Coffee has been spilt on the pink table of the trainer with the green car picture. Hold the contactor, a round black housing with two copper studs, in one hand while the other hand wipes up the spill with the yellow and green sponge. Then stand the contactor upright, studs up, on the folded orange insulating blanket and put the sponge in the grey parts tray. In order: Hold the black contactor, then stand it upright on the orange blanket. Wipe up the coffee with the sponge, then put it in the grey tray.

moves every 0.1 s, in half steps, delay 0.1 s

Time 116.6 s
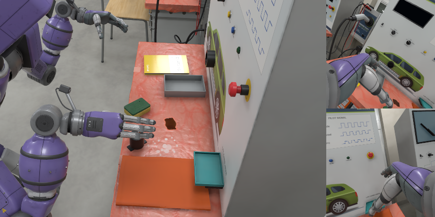C543 R483658407568554549572457446096t515488623i521606624m504606625r487607622e417706358 L451674552560536429423505437096t515512623i521394624m504394625r487393622e373720541

hold
Lt500501499i500498499
Lt500508497i500491496m500495498r500498499
Lt499515492i500485492m500486492r500491495
Lt502520487i500479486m500484489r500485490
Lt500516487i500482485m500485488r500483488
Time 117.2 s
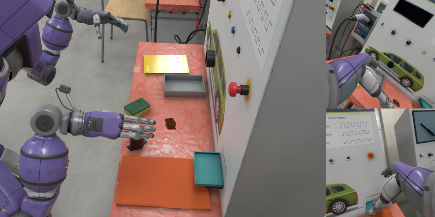C543 R483658407568554549572457446096t515488623i521606624m504606625r487607622e417706358 L452674552560536429423505437096t515520620i521389622m504388623r487390620e373720541

Lt499510490i500489489
Lt499506494m500492494r500492494
Lr500494495
Lt500499501i500501501m500499500r500498499
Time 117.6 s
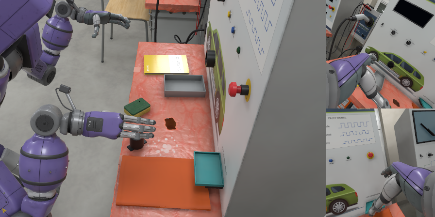C543 R483658407568554549572457446096t515488623i521606624m504606625r487607622e417706358 L452674552560536429423505437096t515536606i521371608m504373610r487373608e373720541

R499512510500500504500t500505501i500495501m500495500r500495500 L507510493504502502500t500494506i500506504m500505504r500506504
R499532524501498508500 L518524480509504505500t500491508i500506505r500506505
R499552542500496514500i500495501m500495500r500495500 L530538463517504508500t500495504i500505504m500506504r500506505
R498568554500494520500t500503501i500499500m500499500r500496500 L540550452523506509500t500497502i500503503m500505504r500504503
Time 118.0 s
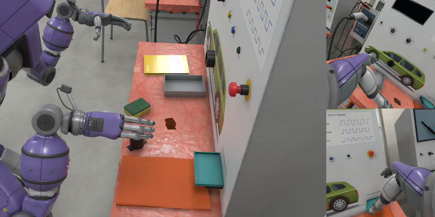C543 R483662409567556549574459446095t515492624i521601625m504603625r488603622e416708359 L453676550559540429422506438096t515531611i521375611m504374612r487375610e373721540

R495576560500494522500t500508502i500496501m500499500 L542556444525508509500i500504503
R493578564500496522500t500502500i500498500m500497500 L543558436525508511500i500503503
R489578563500496522500t500503500m500498500e496522536 L540556432523506511500t500498501
R487576563500494522500t500508501i500496501m500497500e492520531 L534556431523506511500t500499501i500502501m500502501
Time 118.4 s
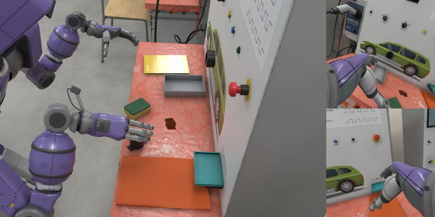C543 R481680424554567552582473450086t515497625i521597626m504599625r488599622e416715369 L463691536550558436417511445096t515528614i521380615m504379616r487379612e372723537

R485582561499494524500t500498500i500501500m500499500e488524535 L530558429523506511500t500494503i500505502m500503501
R484582557499494524500t500496499e482526532 L526560430523506509500t500499500i500501500m500501500
R484582551502494522500e479526526 L519562436521506508500i500498500m500499500
R485582547502494522500e477524524 L513562439521506508500t500502499i500497499
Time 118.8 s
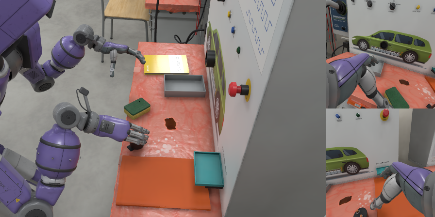C543 R478696436540575553587486453085t515498625i521597626m504598625r488599622e413719375 L469703523544571445414513450096t515524616i521383617m504382617r487379612e372724534

R488574539500494520500e478520520 L510556447519506508500
R493554525500496514500e485512512 L506542464513506508500
R496534514 L502526480508504505500
R497514506500500502500
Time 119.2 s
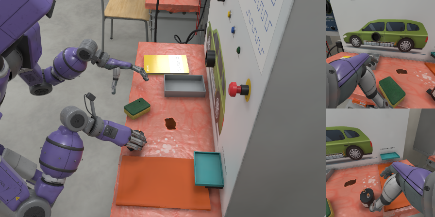C543 R475712444527579555590499456087t515495624i521598626m504598625r488599622e409723379 L471715512537580453411515456096t515526615i521380616m504380617r487379612e372726531

hold
hold
L500500500
hold
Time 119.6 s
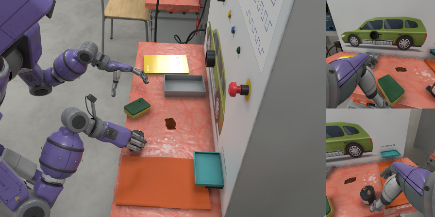C543 R474714445527579555590500456087t515495624i521598626m504598625r488599622e408724379 L471716511536581454411515457096t515526615i521380616m504380617r487379612e372727530

R502504504t500504500i500498500m500497500r500497500 L502506498t500498502i500505503m500504502r500503502
R512522521t500509500i500492500m500491500r500491500 L517526488t500495503i500506504m500505504r500504503
R520542538t500512500i500489500m500488500r500488500 L531546477i500506504m500505504r500504503
R521550543t500505500i500490500m500495500r500495500 L531554471m500504502r500504503
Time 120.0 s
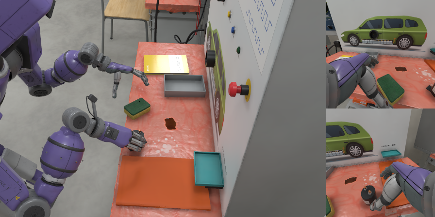C543 R475716447527579555590500456080t515500624i521595626m504594625r488595622e408724380 L472719510536581454411515457096t515524616i521384618m504383619r487381614e372727529

R518552538t500505500i500497500m500496500r500496500 L523552472m500502501r500504503
R513548530t500501500i500502500m500499500e493506511 L515548475t500499501
R509540523t500507500i500499500m500497500 L510542481i500502500m500501500r500501501
R507522511t500501500i500499500r500499500 L505522491t500496502i500504502m500503501
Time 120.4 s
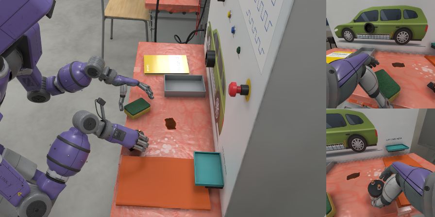C543 R479727455527579555590500456065t515507624i521587626m504587625r488587622e406726385 L478730504536581454411514457096t515520618i521387620m504386621r488386618e372730522

Rt500504500 L500506496t500501499i500501500m500501500
Rt500498500i500499500 Lt501500500i500498499m500499500
Lt500501500
Rt500503500m500497500r500497500 Lt500497502i500502502m500502502r500505502
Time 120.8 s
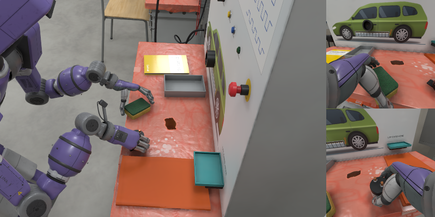C543 R480730457527579555590500456060t515510624i521586626m504585625r488586622e406726386 L479733503536581454411515457096t515520619i521389621m504388621r488386618e372731521

Ri500497500m500495500r500495500 Lt500492504i500508505m500509504r500510504
Rm500495500r500495500 Lt500488505i500512505m500512503r500513503
Rt500499500i500497500m500495500r500495500 Lt500489504i500506503m500511502
Rt500499500i500496500m500495500r500495500 Lt500494502i500503501m500504501
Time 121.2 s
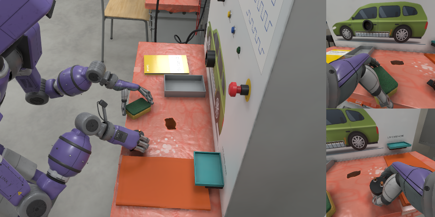C543 R480730456527579555590500456055t515512624i521584626m504581625r488582622e406726386 L478733503536581454411515456096t515513622i521395624m504395625r488395621e372731521

Ri500496500m500495500r500495500 Lt500500501i500504500m500502500
Ri500496500m500495500r500495500 Li500505501
Ri500494500m500500499r500495500 Lt500499500
Rm500501500r500495500 Lt500493502i500504501m500502500r500503500
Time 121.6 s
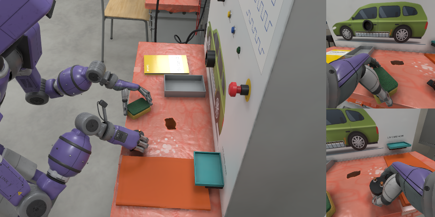C543 R480730456527579555590500456052t515511625i521579626m504576626r488576622e406726386 L479733503536581454411515456096t515510624i521399625m504399625r488400621e372731521

Ri500494500r500495500 Lt500482504i500510502m500505501r500506500
Rt500502500i500498499m500499500r500498500 Lt500476503i500514502m500507501
Rt501515499i500491498m500495499 Lt500483502i500510501m500505500
Rt502527496i500486497m500492498 Lt500491501i500505501m500503500
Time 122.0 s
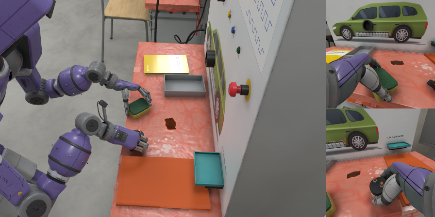C543 R480730456527579555590500456050t515510625i521575626m504577626r488570622e406726386 L478733503536581454411515456081t516499626i521405626m504402626r488404621e372731521

Rt502533493i499481496m500491498 Lt499497500i500502500r500503500
R500494500t502531493 L502496500t499500500i500501500
R502470496500502500500t502532492i499478495m500488497r500497500e528482487 L512476499500502500500t499502499i500500499m500501500
R505446491500504500500e544472487 L528462497500504500500t500503499i500499500
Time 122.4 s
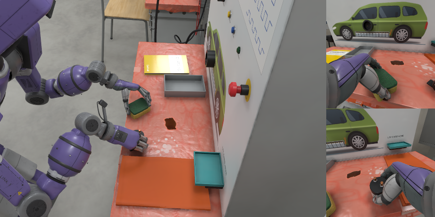C543 R480729456527580554590500456046t515514625i521575626m504576625r488571622e406726386 L479732503536581454411515456078t515497626i521407626m504403625r488405621e372731521

R508430479500504500500i500478494e541474495 L563470495500506500500t500502499i500499500m500499500
R514428465500506500500r500495499e530482499 L591490492500506500500m500501500r500502500
R527440439500508500500e518486486 L606498492500506500500t500499500i499500500m500501500
R535464417500508500500e506486464 L602502491500506500500t500499500m500501500
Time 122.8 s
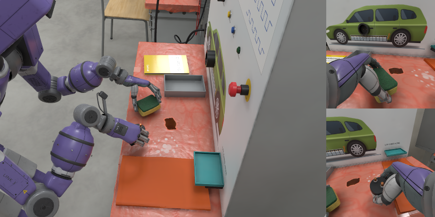C543 R482716452529579554588500453045t514514625i521574626m503575625r488569622e414721384 L491727502534581453409514460086t515504625i522404626m504402625r487406621e387729523

R539482408500506500500t504534491e496488447 L577500493500504498500t500499500
R541490404500506500500e492486443 L553500494500502498500
R539496408500506500500e490486445 L525500497
R536496413500508500500e489486451 L508500499t500498501
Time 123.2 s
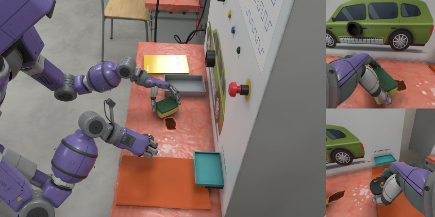C543 R492711430531580552585500448045t515514624i521574626m503575625r487567622e413717371 L509727500532581451408514463089t515506624i521403626m504402625r487406621e404724521

R528496429e492488463
R519496452500504498500e495492475
R509498475
hold
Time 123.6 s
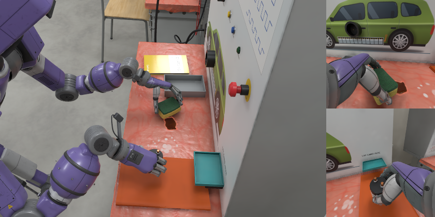C543 R498711416534579551583500445045t515514624i521574626m503575625r487567622e412716365 L510727500532581452408515463090t515507624i521403626m504402625r487407621e404724521

R500496500 Lt500498500
hold
L500504498
L501520492
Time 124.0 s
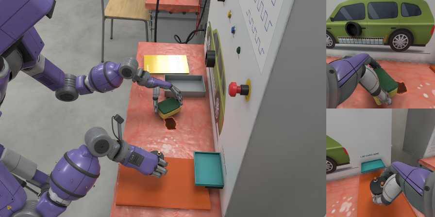C543 R498711416534579551583500445045t515514624i521574626m503575625r487567622e412715365 L510727500532581452408515463090t515507624i521403626m504403625r487407621e404724521

L502534482500502500500
L504530464
L506516448
L509504441500502500500i500501500
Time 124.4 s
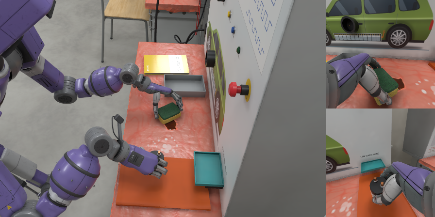C543 R498711416534579551583500445045t515514624i521574626m503575625r487567622e412715365 L511733494532581451408515464090t515507624i521403626m504402625r487407621e403726516

L509502437
L509502439500502500500
L510500443500502500500e516496486
L512500463500502500500e516490502
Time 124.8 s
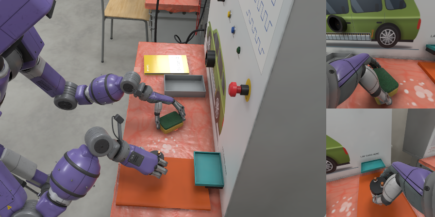C543 R498711416534579551583500445045t515514624i521574626m503575625r487567622e412715365 L513733482532581451407515465090t515507624i521403625m504403625r487407621e406727510

L511502489500502500500
L503502525500504500500
L494502552
L491500565
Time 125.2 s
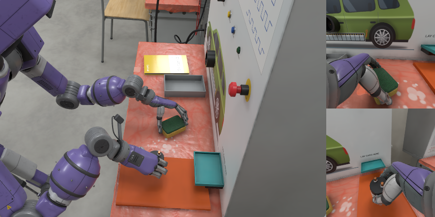C543 R498711416534579551583500445045t515514624i521574626m503575625r487567622e412715365 L514733481530581451407515467090t515508624i521403625m504403625r487407621e407725514

L491500565500502500500
L491498563
L495494566500502500500
Rt502533492i499479495m501489497r500498499 L508478569500504500500
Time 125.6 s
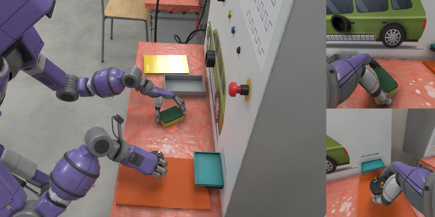C543 R498711416534579551583500445045t515514624i521574626m503575625r487567622e412715365 L512733493530581450406515468090t515508624i521402625m504403625r487407621e405724521

L524462573500504500500
L531452580500504500500
R498504500 L533452584500506500500
R498528500 L534460590500506500500
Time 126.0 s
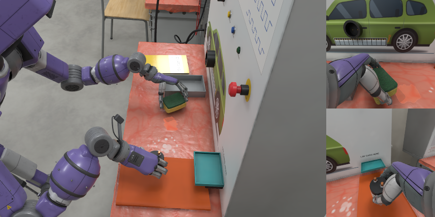C543 R498711416534579551583500445045t515514624i521574626m504575625r487567621e412715365 L517725512528581449405515472090t515508624i521403625m504403625r487407621e411714533

R500552500 L534470592500504500500
R500564500500500502500 L536484593500504500500
R498558500 L535494586500504500500
R498542500 L527500567
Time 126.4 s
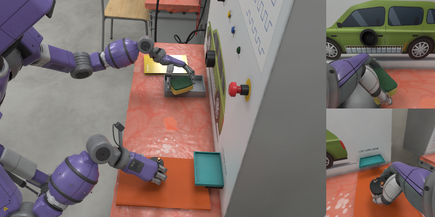C543 R498721416533579551583500445045t515514624i521574626m504575625r487567621e407719366 L524720529526581448404515475090t515508624i521403625m504403625r487407621e418705537

R500526500 L517502546502502500500
L507502523
L501502506
R498500498
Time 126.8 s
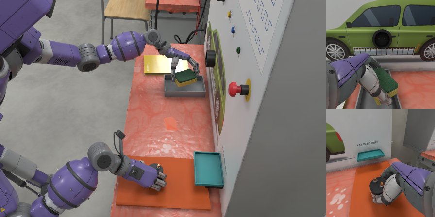C543 R498727416533579551583500445045t515514624i521574626m504575625r487567621e404721366 L528720540524581447404514478090t515508624i521403625m504403625r487407621e424698538

hold
R500502500t502524496i499485497m501492498 L500502500
R500500500t500507499i500496499m500498499r500499500 L500514500
Rt500499500i500501500m500501500r500501500 L500524500
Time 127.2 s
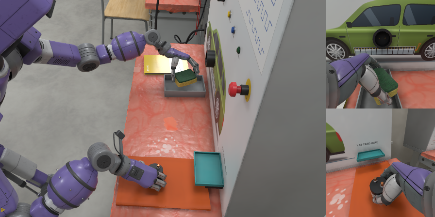C543 R498728416533579551583500445046t515513625i521574626m504575625r487567621e404721366 L528720541525582448404515477090t515508624i521403625m504403625r487407621e424698538

R500498498t500499500i500501500m500501500r500502500 L500530500
R498498498t500499500i500502500m500502500r500503500 L500530500
R498498498t500499500i500502500m500503500r500503500 L500528500
Rt500496500i500507500m500506500r500508500 L500528500
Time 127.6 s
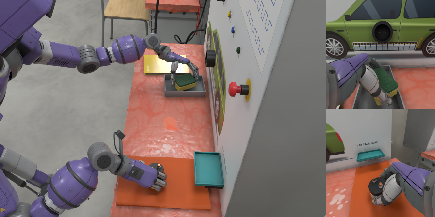C543 R498727416533579551583500445050t515511624i521576626m504576625r487569621e404721366 L528726540525581448404515477090t515508624i521403625m504403625r487407621e424699537

Rt500493500i500511500m500511500r500513501 L500526500
Rt500492500i500512500m500511500r501515501 L500520500
Rt500495500r500514500 L500510500
L500504500
